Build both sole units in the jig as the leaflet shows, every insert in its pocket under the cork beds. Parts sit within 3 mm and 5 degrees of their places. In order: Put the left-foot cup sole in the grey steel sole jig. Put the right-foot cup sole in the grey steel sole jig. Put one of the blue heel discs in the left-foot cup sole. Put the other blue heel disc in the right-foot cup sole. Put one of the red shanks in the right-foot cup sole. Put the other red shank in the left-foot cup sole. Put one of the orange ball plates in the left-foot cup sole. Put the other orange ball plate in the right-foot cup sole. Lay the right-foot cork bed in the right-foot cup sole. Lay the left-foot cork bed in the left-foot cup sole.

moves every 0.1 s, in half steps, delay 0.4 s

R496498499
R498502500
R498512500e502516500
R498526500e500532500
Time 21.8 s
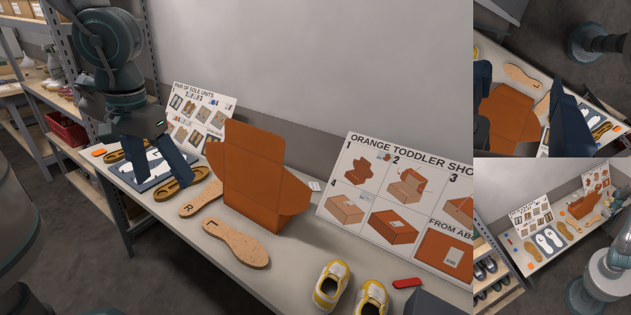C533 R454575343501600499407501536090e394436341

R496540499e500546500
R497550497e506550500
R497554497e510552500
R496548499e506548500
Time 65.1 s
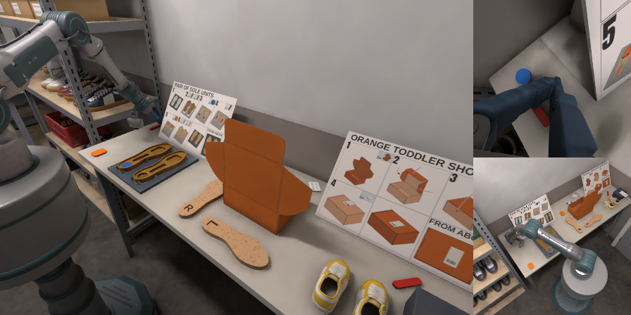C533 R398645557547585526498531405000e355520476

R503510513501500504500
R500510502
R500508498
R500506498500500500500
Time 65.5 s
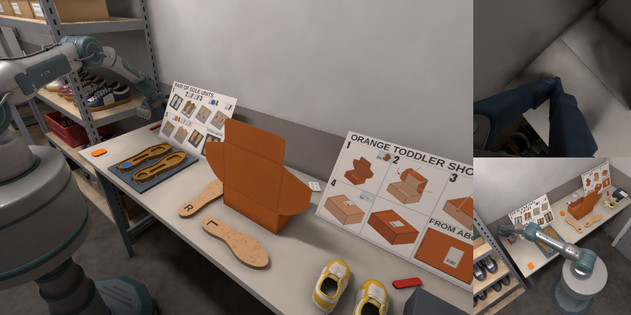C533 R401647572535592516489521403000e359540480

R501504496
R500506490
R499506481
R495506470
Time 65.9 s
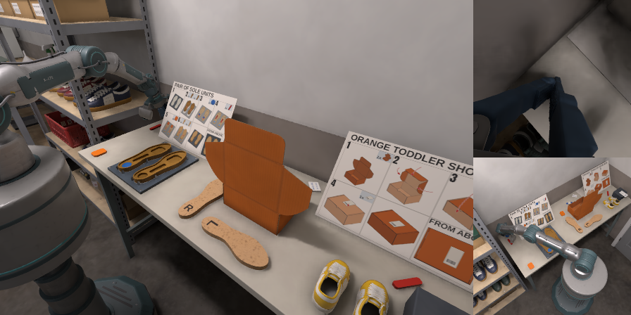C533 R401649574533593516489521403000e360545480

R495506464
R493506461
R495506464
R496506468
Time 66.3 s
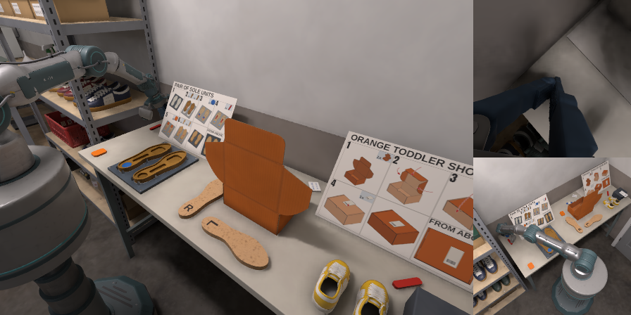C533 R401649573533593516489521403000e360544480

R495504472
R497498479
R499490487
R501484496
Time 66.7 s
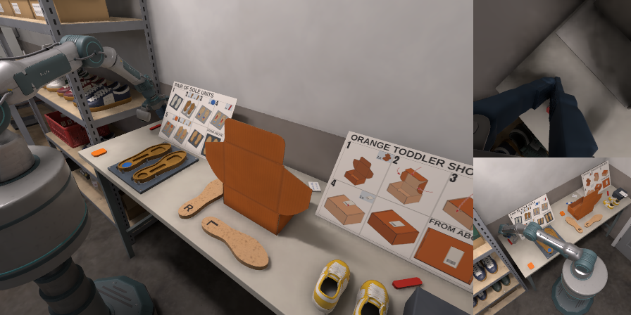C533 R400649568533593516489521403000e360536479

R500482498
hold
hold
hold
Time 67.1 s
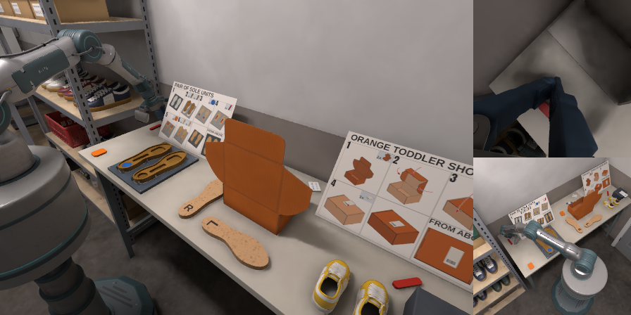C533 R399649564533593516489521403000e360532478

hold
hold
R499496498
hold
hold
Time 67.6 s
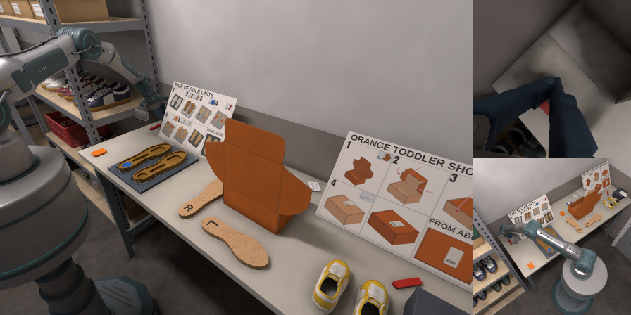C533 R399647564533593516489520403000e360531478

hold
R501488496
R499480496
R499476496495494503500
R498480493486488505540
R497484487475482508540
R495490480469476509540
R493496478465474510540
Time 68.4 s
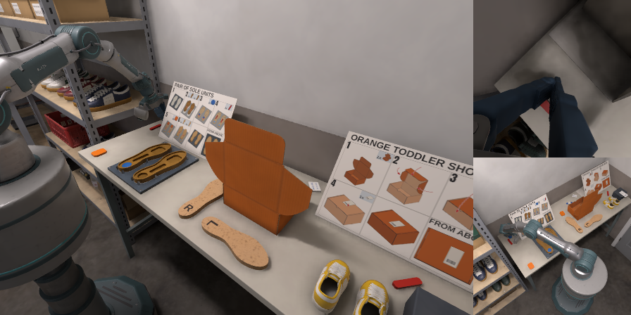C533 R399645564533593516489520403000e360529477

R495506478465476508522
R496512484472482505500
R497514489483488502500
R498506493492494500500
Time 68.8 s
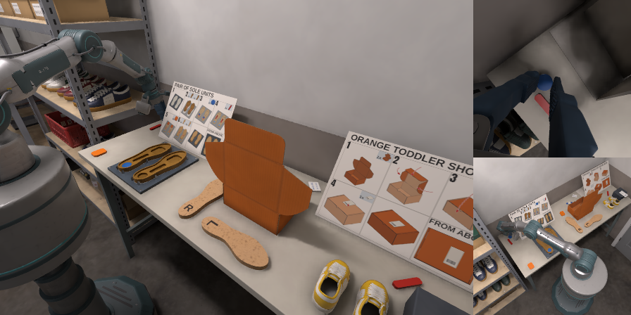C533 R399642562527596503502502400038e361532478

R500500494
hold
hold
hold
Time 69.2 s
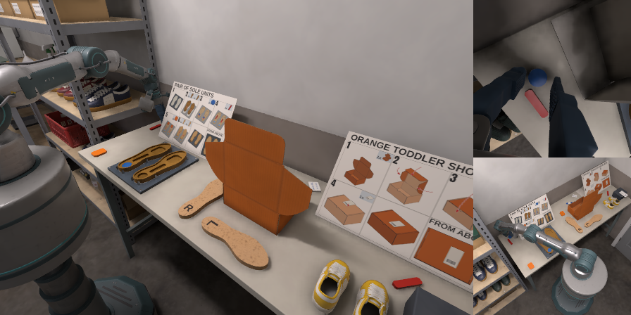C533 R398645559524596489514485402046e361546480

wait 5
R500496494
hold
hold
hold
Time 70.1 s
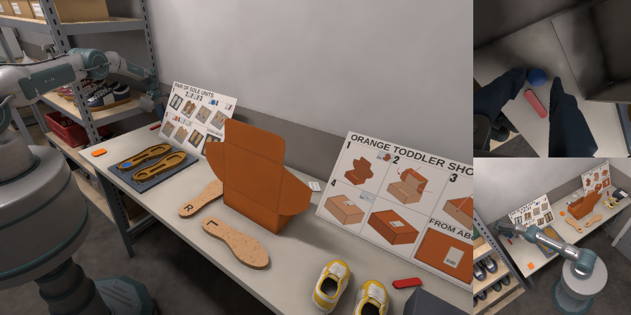C533 R398645559525596488514485402046e361547480

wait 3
R488472491500502500500
R477444484500504502500
R471414476500508502500
R474404465499512504500
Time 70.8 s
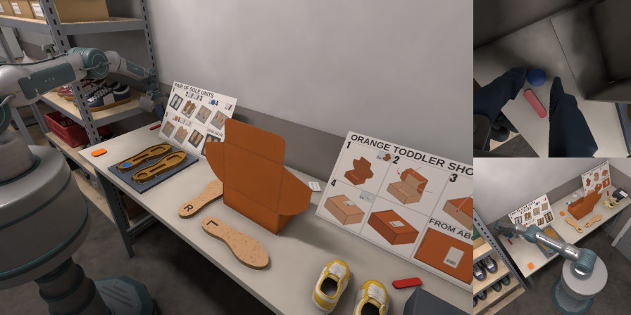C533 R398645559525596488514485402046e361547480

R484394455499514504500
R497388444499518506500
R517392432499520506500
R534400422499520506500
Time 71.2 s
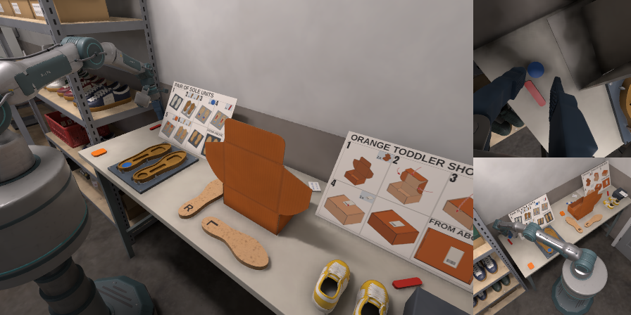C533 R395638558524596488513485402046e359535479

R554416416499518506500
R566430415499516506500
R568452426497512503500
R558470442498508501500
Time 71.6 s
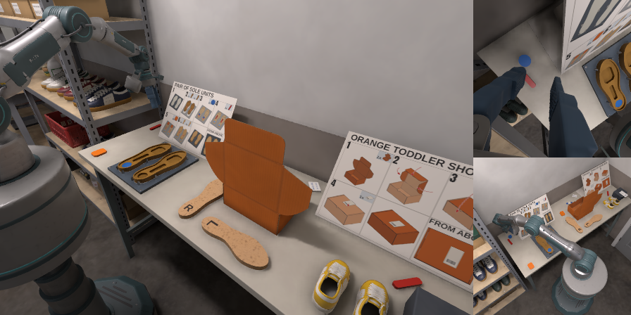C533 R393617549520597486502485401046e359512471

R533486465498504501500
hold
hold
hold
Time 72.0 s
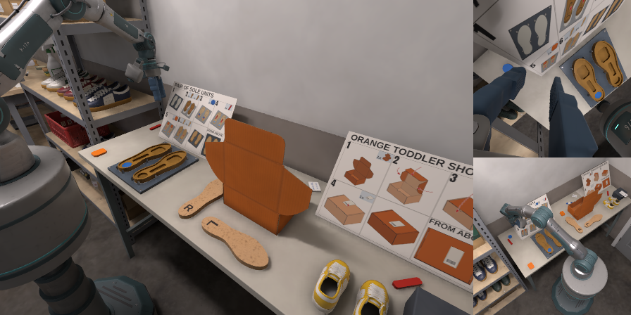C533 R406601531514598484491485402046e366497460

hold
hold
R500498500
hold
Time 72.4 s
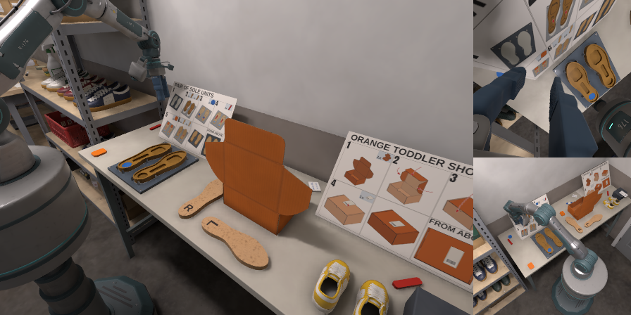C533 R410599527513598483489484402046e368495458

hold
hold
B501501500
B503509500
B507523500
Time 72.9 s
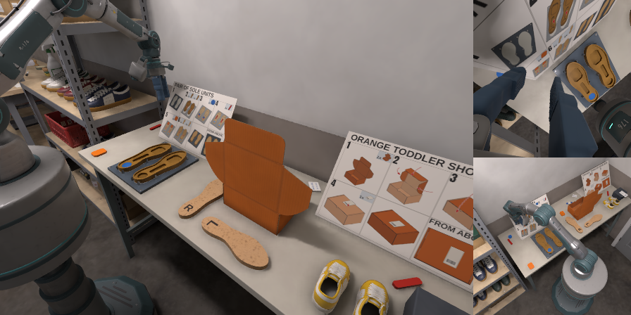C533 R410600528513598483489484402046e368496458

B512538500
B516548500
B517552500
B516548500
B512538500
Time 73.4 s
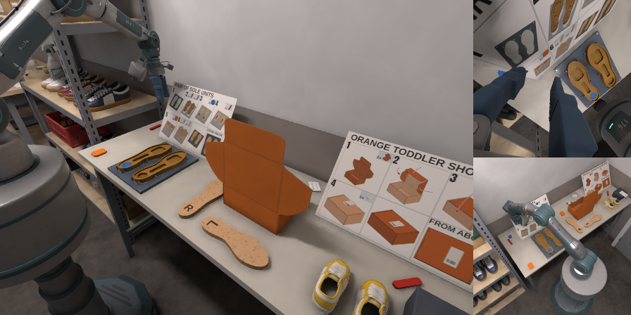C533 R408599529513598483489484402046e365496461

B507522500
hold
hold
hold
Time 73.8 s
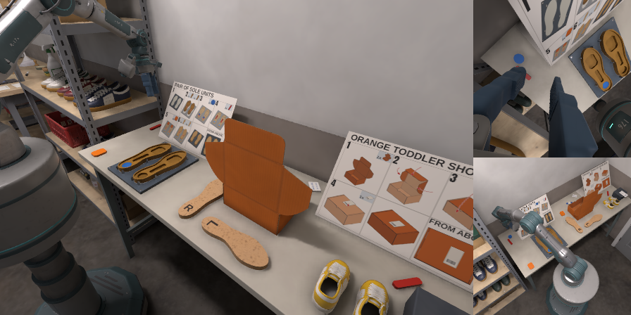C533 R391600544514598482489484402046e349496474

hold
hold
hold
hold
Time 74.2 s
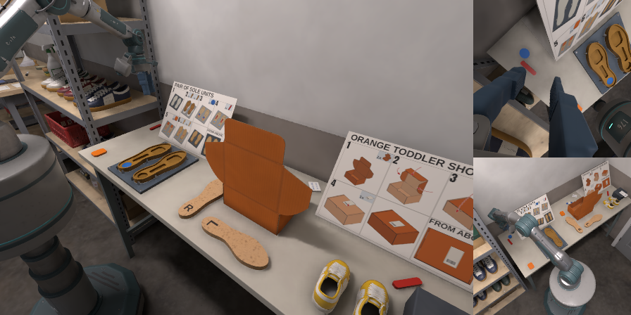C533 R387599547513598483489484402046e345495477

R507522512
R514550528
R519588538
R521606540
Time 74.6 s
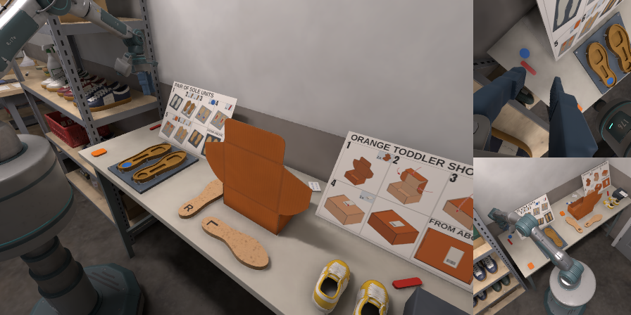C533 R387600547513598483489484402046e345496478

R523622539
R524626535502502499500
R525618525
R523600514502500499500
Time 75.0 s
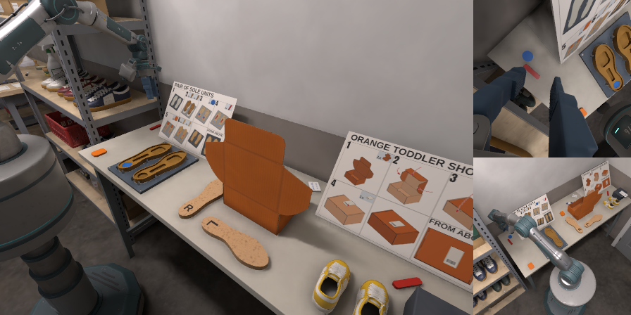C533 R389609552513598482489484402046e347505483

R519568507
R514540503
R506514501
R500504498
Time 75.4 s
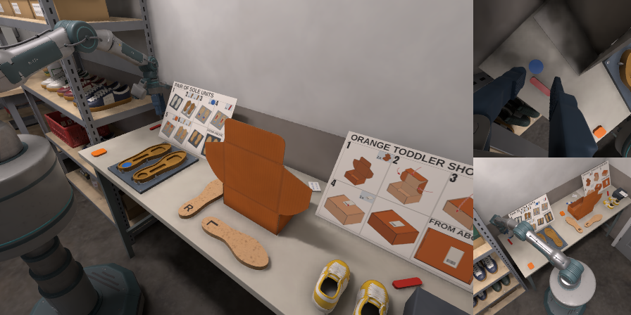C533 R394634559513597482488483402046e352529491

hold
hold
hold
hold
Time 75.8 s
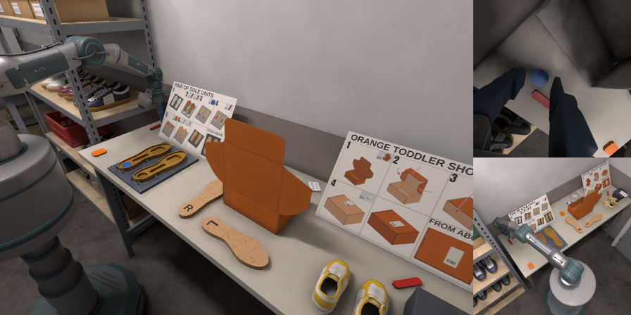C533 R397645560513598482488484402046e354539493

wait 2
R501506496
R503516497
R503520497
R499518496
R499512498
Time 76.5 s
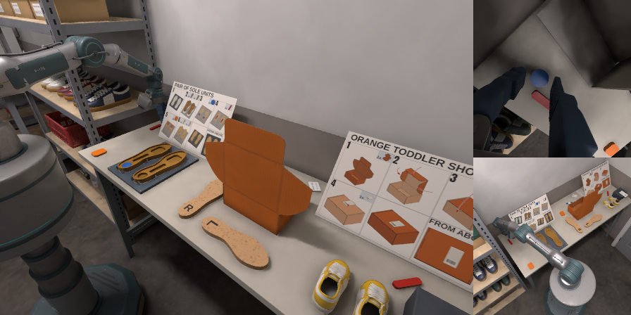C533 R397645560513598483488484402046e354539493

R499508498
R499506498
R499506498
R498502500
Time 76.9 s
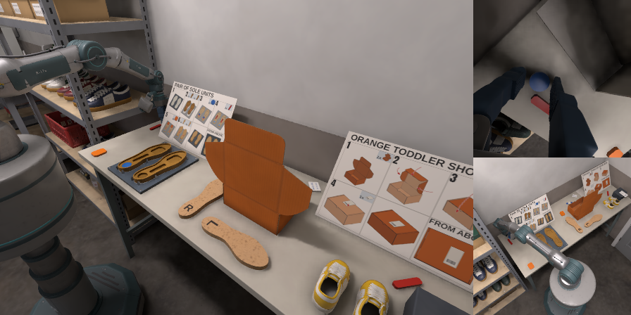C533 R398649560513598483488484402046e354542493

R500498502
R500496502
hold
hold
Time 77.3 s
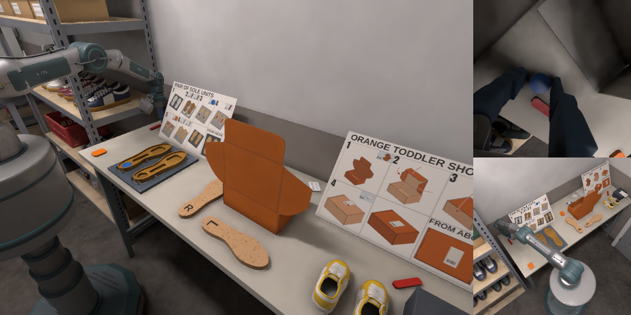C533 R398651561513598483488484402046e354544493

R497498497500500500484
hold
hold
hold
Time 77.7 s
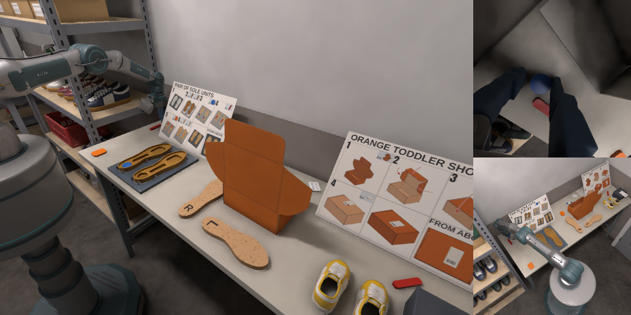C533 R398651561513598483488484402046e354546494

hold
R499496498500500500493
R499496498500500500504
hold
hold
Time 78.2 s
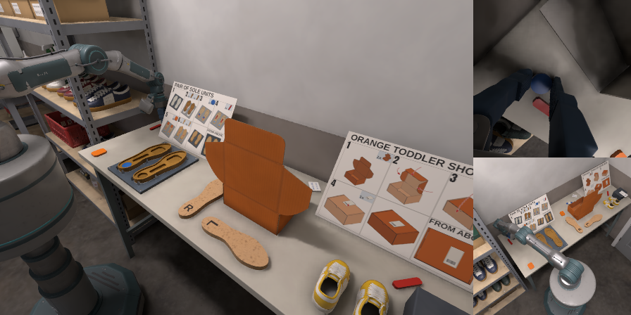C533 R398651561513598482488484402036e354546494

hold
hold
hold
hold
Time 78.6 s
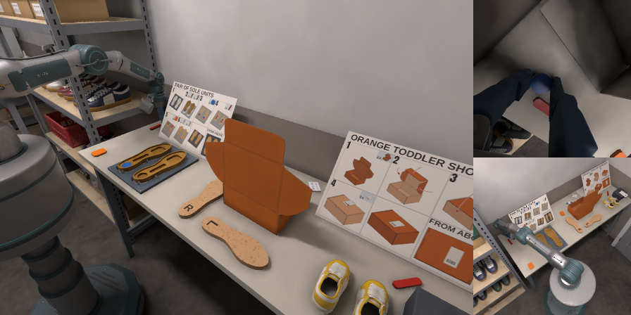C533 R398651561513598482488484402036e354546494

hold
R497496495
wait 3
R499484498
R495472495
R480464481
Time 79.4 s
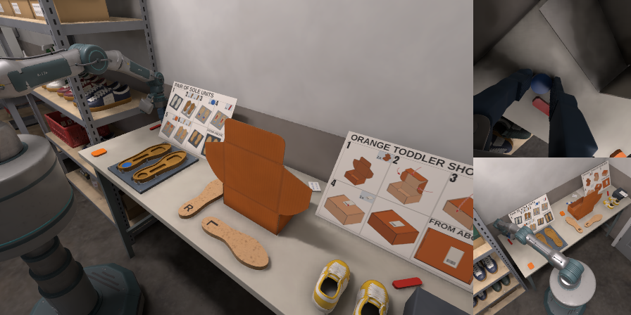C533 R398651561513598482488484402036e354546494

R461470459
R440470434
R430470408
R444468383498504500500
R469468367498510501500
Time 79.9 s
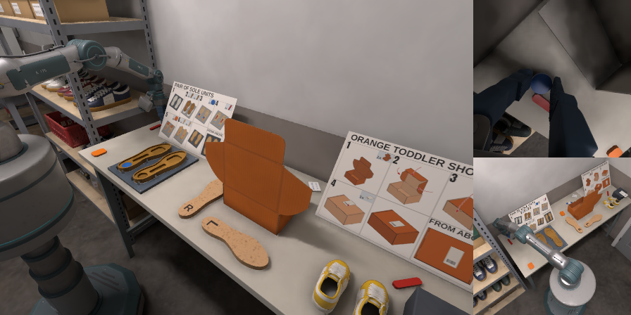C533 R397647560513598483488484402036e353540493

R496470357499516504500
R511472354499520504500
R518474354497522503500
R519476356497524503500
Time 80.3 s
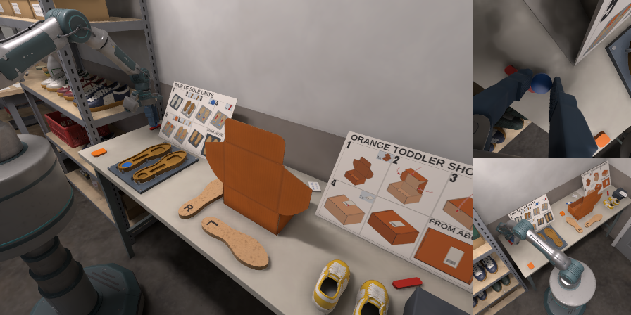C533 R385642543514598484488485402036e348514487

R523480357499526504500
R525482356499526504500
R527484356499526504500
R527486356499526504500
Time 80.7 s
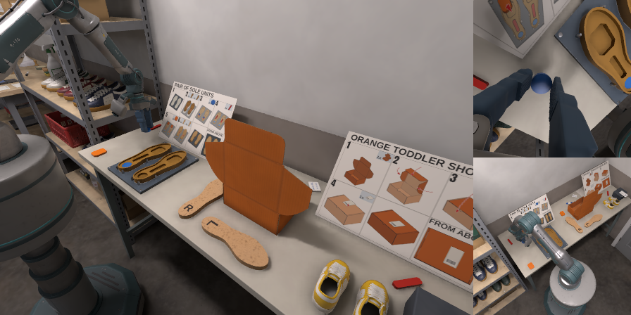C533 R386636515510598483476485404036e352496475

R527490356499528504500
R529494357500526502500
R531500359500524502500
R530508361500522502500
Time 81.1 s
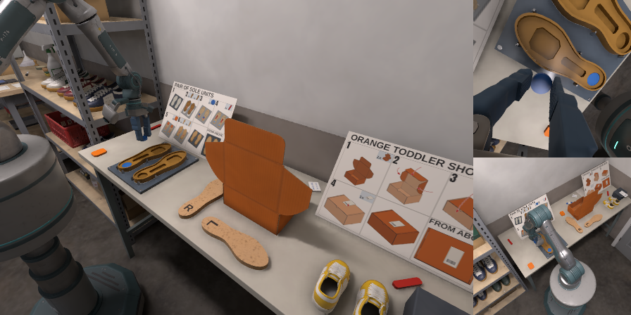C533 R391633486504598482460485409036e359486460

R526520377498518501500
R523528399498512500500
R516532436498508500500
R509530465
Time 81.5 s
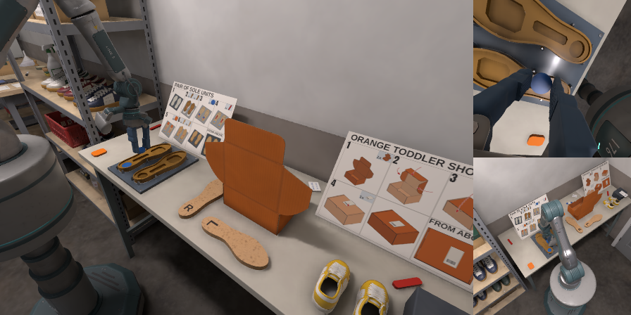C533 R396632461499599483447485417036e368481444

R503520486
hold
hold
hold
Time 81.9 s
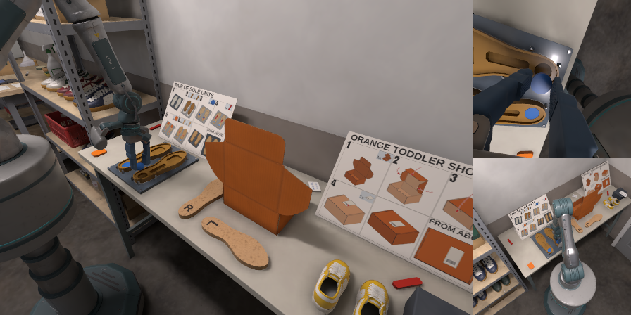C533 R402637437495599484437484424036e377483434

hold
hold
R498498501
hold
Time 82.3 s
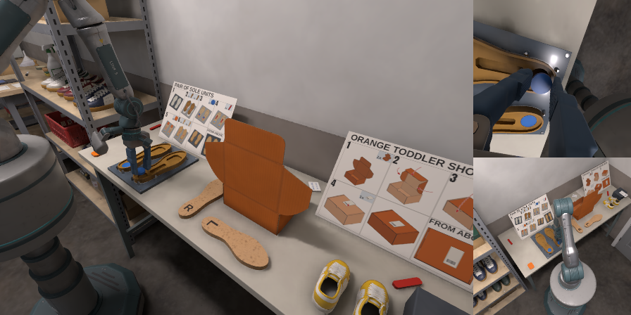C533 R402640435495598483437484424036e380485434

hold
hold
hold
hold
R498498500
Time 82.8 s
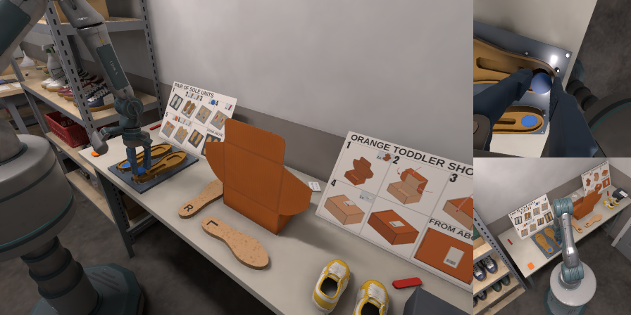C533 R403640436495598483437484424036e380485434

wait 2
R502506499498498501500
R504516499495496503500
R504518499
R500512500
R498506500
R496506499
R498504500
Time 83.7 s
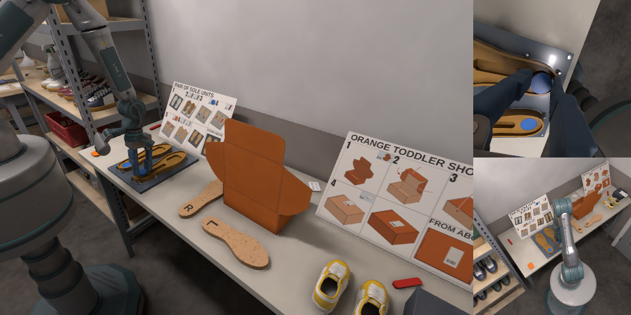C533 R403643436494598481439481423036e381487435

R498502500
R499500498
R497500497500500500510
R497500497500500500508
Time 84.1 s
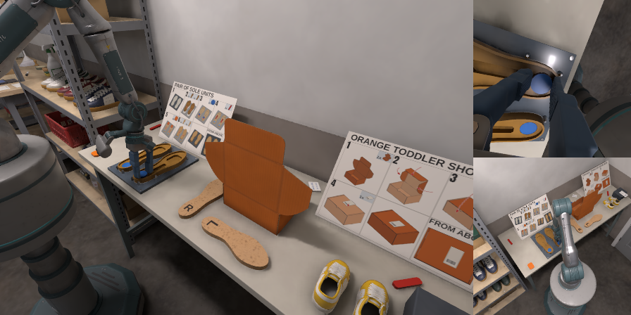C533 R404644436494598481439481423036e383489436

hold
hold
hold
R498498500
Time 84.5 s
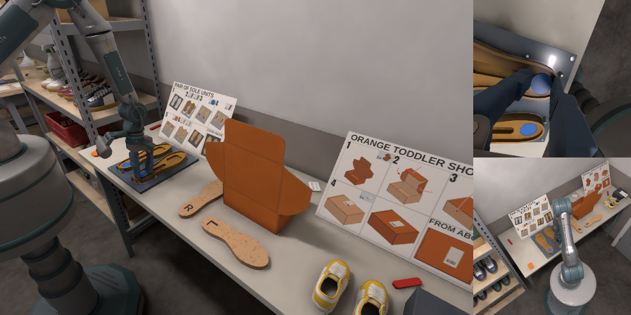C533 R404645436494598481439482423036e383490436

R497496497
hold
hold
R497498497
hold
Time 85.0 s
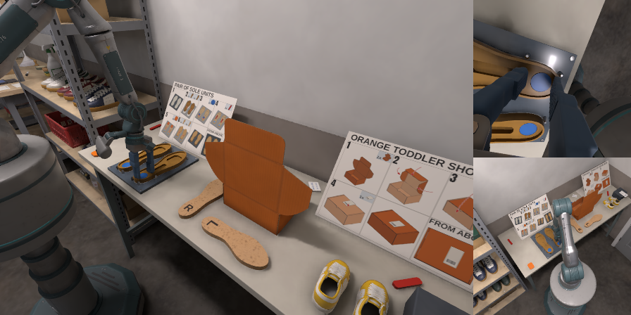C533 R404645435495598481439482423043e383490436

hold
R496484499
R496470501
R490454516
R483448537500500500540
R471450569
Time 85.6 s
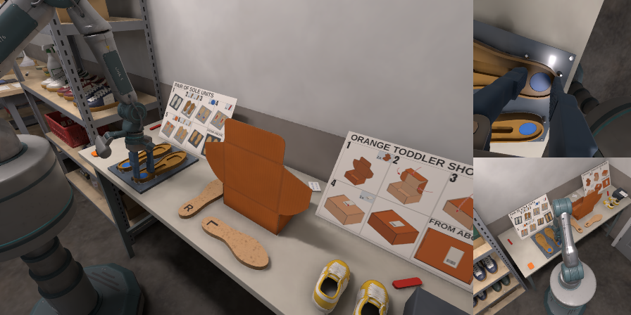C533 R403645435495598481439482423044e383489435

R462458594
R455466615501498502500
R453474622503498503500
R452482626
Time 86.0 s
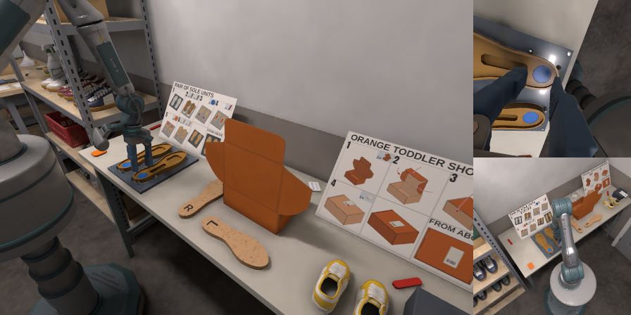C533 R402637439495598481439482423044e377483436

R454488629505500503500
R455492631
R456494629505498503500
R456500629506498501500
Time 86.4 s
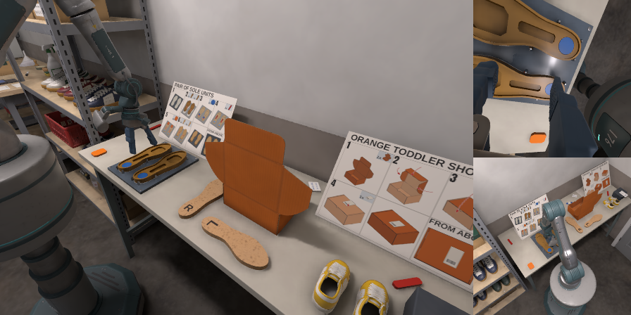C533 R394630460494598481439481423084e366480446

R459502632
R461508633505500503500
R465510633
R467516632506498501500
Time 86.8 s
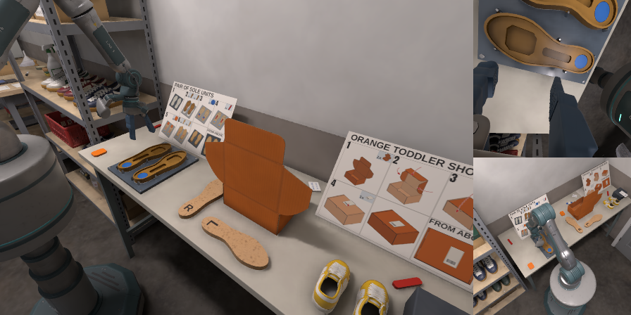C533 R385628486493598482440482422084e358483458

R471520633506498501500
R480528631
R491536628504500501500
R504546608506500501500
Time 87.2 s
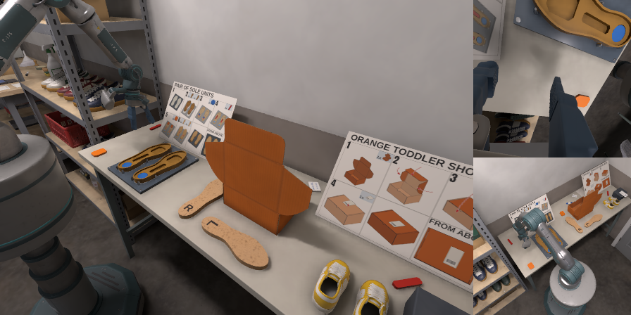C533 R377630513492598484441483421084e352491470

R516548584
R524542551
R524530527
R517516506
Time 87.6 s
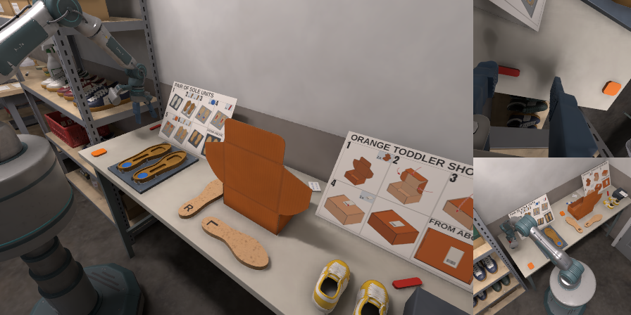C533 R372635540492599485442483421084e349507483

hold
hold
hold
hold
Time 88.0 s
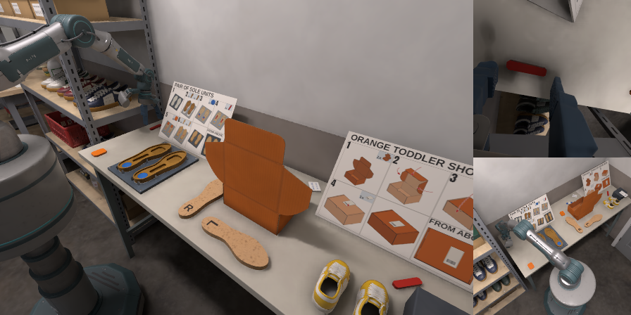C533 R375644552491599487442484420084e351522490

hold
hold
hold
R504508499500498500500
R509518498
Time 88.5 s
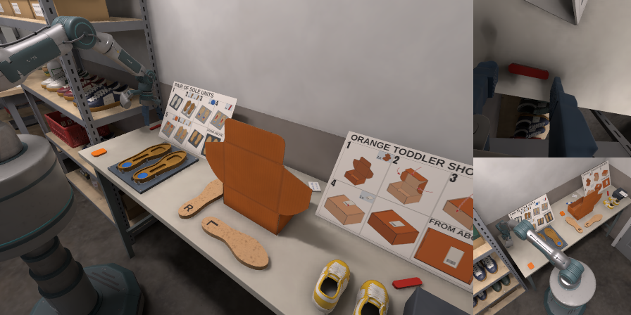C533 R376645552491599488442485420084e351523490

R507522496
R503518497
R499512498
R499510498
R499508498
R500508500
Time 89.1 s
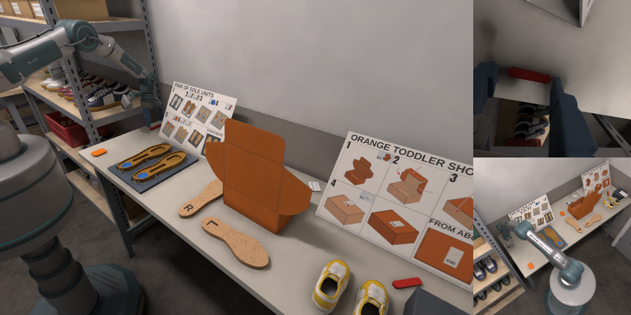C533 R378647552491599487442485420084e352526490

R501504502
R501500502
R502498500
hold
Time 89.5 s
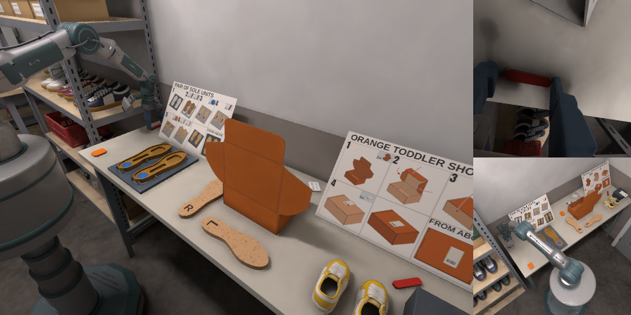C533 R378651552491599487442485420084e353528491

hold
R499496498500500500483
hold
hold
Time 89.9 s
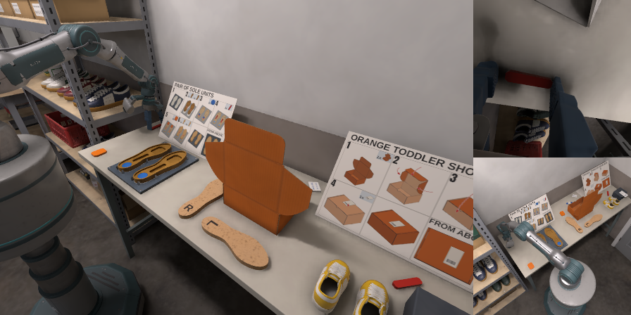C533 R378651553491599487442485420084e353529491

hold
hold
hold
R499498498500500500492
